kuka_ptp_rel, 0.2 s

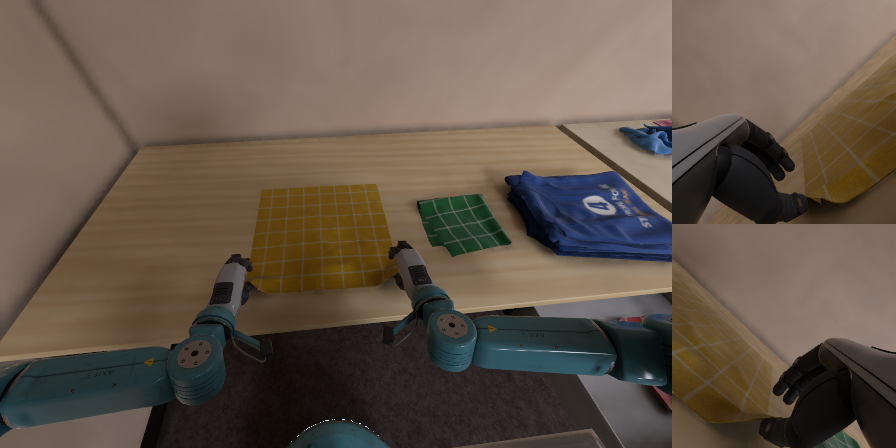R joints 41 50 -85 125 -37 -76 97, 461 -178 821, 57 0 -82, 82 0 57, 28, tips 15 26 124, 21 68 126, 4 68 125. L joints 49 47 -94 126 -34 -82 99, 457 160 827, 57 0 -82, -82 0 -57, 27, tips 15 -26 125, 21 -68 125, 4 -68 125. Torso joints 278. Base. Head -6 49. Camera 157 -8 1330, 66 -7 -75, -10 -99 0

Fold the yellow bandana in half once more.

R: PTP_REL {A1 1.76, A2 1.99, A3 1.54, A4 4.53, A5 6.67, A6 -1.25, A7 -3.44}
R: GRIP(33.6)
R: SET_thumb({thumb_x -0.1, thumb_y -1.6, thumb_z 0.0})
R: SET_index({index_x 0.1, index_y 0.2, index_z 0.0})
R: SET_middle({middle_x 0.0, middle_y 0.7, middle_z 0.0})
L: PTP_REL {A1 2.59, A2 1.71, A3 0.59, A4 4.14, A5 6.23, A6 -1.20, A7 -2.46}
L: GRIP(33.4)
L: SET_thumb({thumb_x -0.1, thumb_y 1.0, thumb_z 0.0})
L: SET_index({index_x 0.0, index_y -0.8, index_z 0.0})
L: SET_middle({middle_x 0.0, middle_y -1.2, middle_z 0.0})
